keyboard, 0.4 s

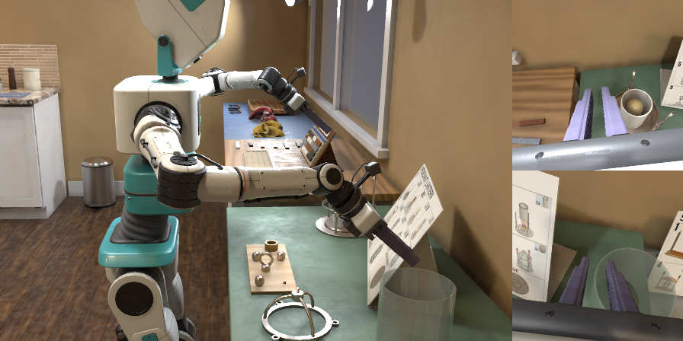R 333 493 1092, 74 67 5, 7 0 -100, 28. L 239 362 1825, 75 65 12, 15 1 -99, 16. Base. Camera 682, 0 27 96, 100 -1 0

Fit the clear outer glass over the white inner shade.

R> d2 f8 s1
